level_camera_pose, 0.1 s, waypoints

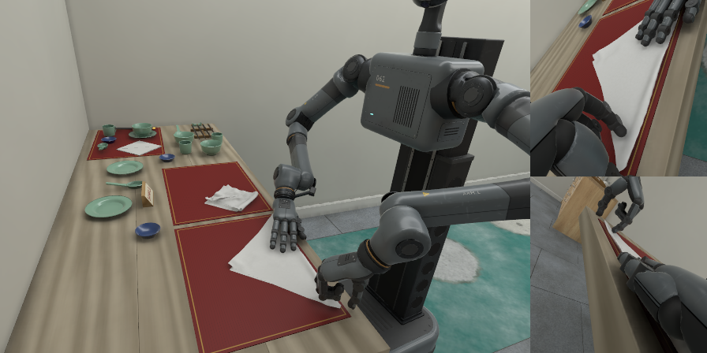R 89 581 780, -3 94 -35, -8 -35 -93, 28, tips 58 103 74, 33 143 96, 6 153 101, -22 144 97. L 175 518 517, 6 100 -2, 94 -6 -34, 29, tips 17 -15 123, 26 -78 125, 6 -43 75, -13 -40 66. Base. Camera 1319, 2 42 91, 100 -5 0
R522645445497594465492465407028t500500500i500500500m500500500r500500500 L544629379506600498594494466029t500500500i500500500m500500500r500500500 B500500500

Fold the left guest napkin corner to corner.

R524646446504594466509466407027t500500501m500496504 L559632385484599506594517470028t500499500i500502500m500499500
